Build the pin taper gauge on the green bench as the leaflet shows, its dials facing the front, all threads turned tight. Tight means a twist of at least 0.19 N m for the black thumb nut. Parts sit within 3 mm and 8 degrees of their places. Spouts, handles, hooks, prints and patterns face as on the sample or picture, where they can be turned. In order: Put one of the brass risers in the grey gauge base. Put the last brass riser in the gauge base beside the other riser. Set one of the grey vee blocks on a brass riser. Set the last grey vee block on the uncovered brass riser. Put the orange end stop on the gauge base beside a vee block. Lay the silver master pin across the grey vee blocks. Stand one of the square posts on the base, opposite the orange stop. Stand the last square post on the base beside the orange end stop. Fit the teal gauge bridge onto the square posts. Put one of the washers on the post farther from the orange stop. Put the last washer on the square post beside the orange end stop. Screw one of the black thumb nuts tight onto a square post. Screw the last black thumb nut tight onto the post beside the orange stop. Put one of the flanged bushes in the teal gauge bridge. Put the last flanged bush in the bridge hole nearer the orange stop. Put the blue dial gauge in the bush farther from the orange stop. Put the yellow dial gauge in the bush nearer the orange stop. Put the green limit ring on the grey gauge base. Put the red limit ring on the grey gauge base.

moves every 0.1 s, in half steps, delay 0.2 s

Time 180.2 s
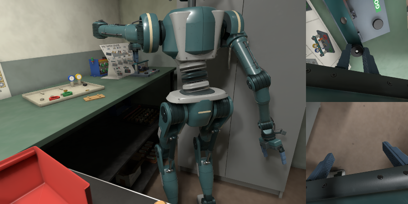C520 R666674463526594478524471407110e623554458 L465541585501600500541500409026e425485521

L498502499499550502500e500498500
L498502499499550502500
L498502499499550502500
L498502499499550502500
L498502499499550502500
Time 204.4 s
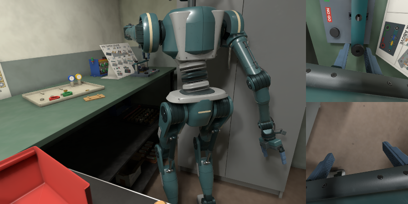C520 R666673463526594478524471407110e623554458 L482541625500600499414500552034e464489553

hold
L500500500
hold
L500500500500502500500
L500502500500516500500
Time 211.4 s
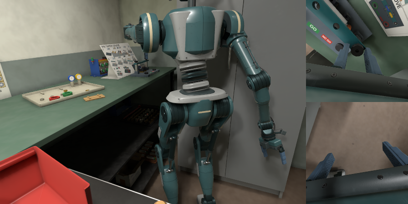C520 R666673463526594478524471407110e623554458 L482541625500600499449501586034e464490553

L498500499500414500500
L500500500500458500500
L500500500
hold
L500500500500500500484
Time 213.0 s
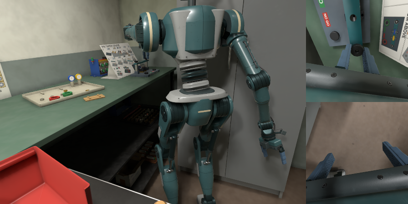C520 R666674463526594478524471407110e623554459 L482541625500600499448501585026e464490553

L500502500502610501500
L500502500500610500500
L501502503500610500500
L502502501500610500500e501496503
L502502501500612500500
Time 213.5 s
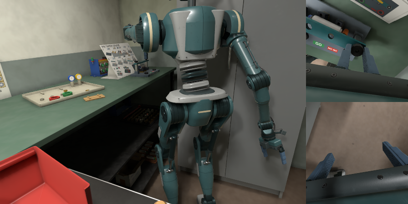C520 R666673463526594478524471407110e623554459 L482541625500600500537500593026e464490552

L502502501501612498500
L501502503499612497500
L502502501501612498500e497498501
L502502501501610498500
L502502501501610498500
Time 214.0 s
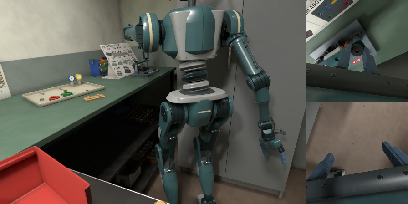C520 R666674463526594478524471407110e623554458 L481541625500600500600500504026e463490552

L504502501500612500500
L504502501498612499500
L502502501498612499500e503494499
L503502499499610497500
L503502499499610497500
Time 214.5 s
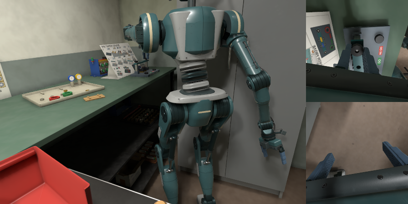C520 R666673463526594478524471407110e623554458 L481541625500600500554500416026e464490552

L503502499498612499500
L503502499500610500500
L503502499498610499500
L503502499498612499500e501496498
L503500499498612499500
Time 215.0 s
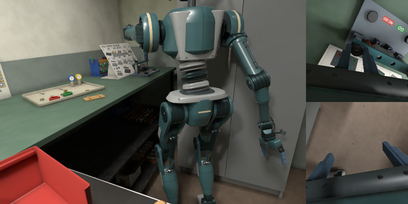C520 R666673463526594478524471407110e623554458 L482541625500600500455500410026e464490552

L501500498498610499500
L501500498498610499500
L500500500500586500500
L500500500500542500490
hold
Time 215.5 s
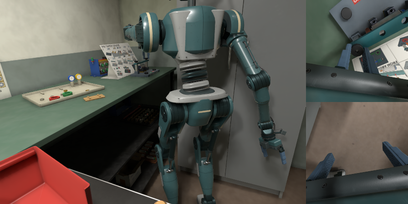C520 R666674463526594478524471407110e623554459 L482541625500600500402500479026e464490553

hold
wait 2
L500500500501500498510
L500500500501500498508
hold
hold
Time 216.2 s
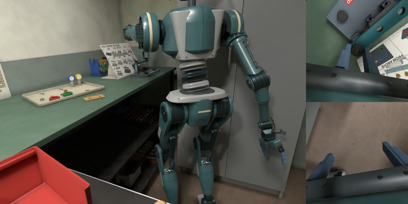C520 R666673463526594478524471407110e623554459 L482541625500600500402500481034e463490552

L500500500500476500500
L500500500500434500500e503492503
L500500500500404500500
L500500500500394500500
L500500500500392500500
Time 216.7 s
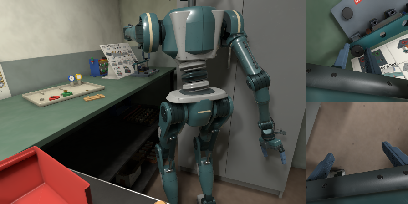C520 R666674463526594478524471407110e623554458 L482541625500600500425500434034e463490552

L500500500500392500500
L500500500500394500500e500496500
L500500500500392500500
L500500500500392500500
L500502500500392500500
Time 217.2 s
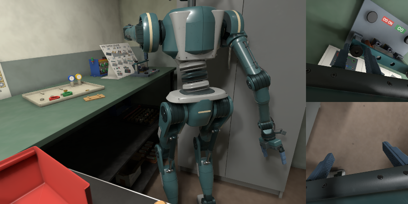C520 R666673463526594478524471407110e623554459 L482541625500600500505500400034e463490552

L500500500500392500500e499498497
L500500500500394500500
L500498500500394500500
L500500500501392498500
L500500500500392500500e499498497
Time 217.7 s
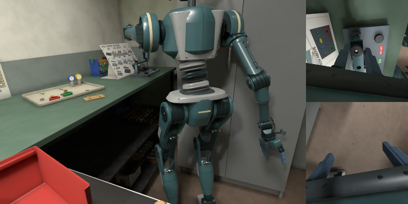C520 R666673463526594478524471407110e623554458 L482541625500600500587500451034e464490552

L500500500500392500500
L502500501500394500500
L500502500500394500500e499498497
L500500500500392500500
L500498500500392500500
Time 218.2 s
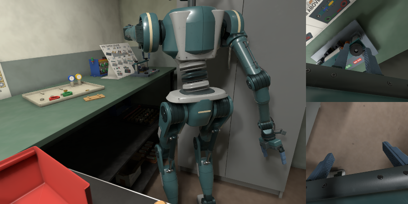C520 R666673463526594478524471407110e623554459 L482541625500600500583500556034e463490552

L500500500500394500500
L498500499500394500500e500494500
L500502500500392500500
L500500500502392501500
L500500500502392501500
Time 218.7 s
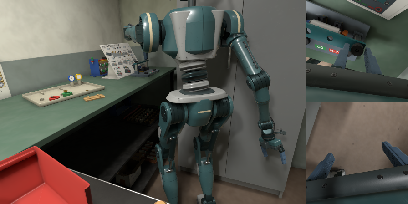C520 R666673463526594478524471407110e623554458 L482541625500600500496500600034e464489552

L498500499500392500500
L500500500500416500500
L502500501500460500500
hold
hold
